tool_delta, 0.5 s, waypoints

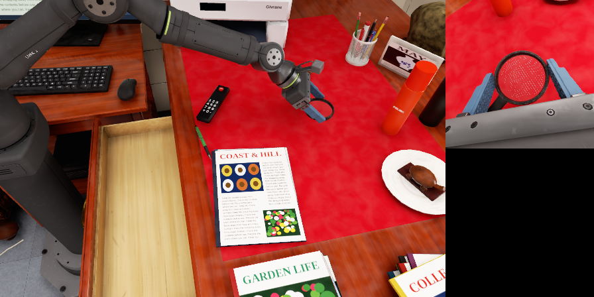R 271 635 653, 73 67 -13, -17 0 -99, 83. Camera 838, -1 78 62, 100 1 0

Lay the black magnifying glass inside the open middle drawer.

R413600373523503475490
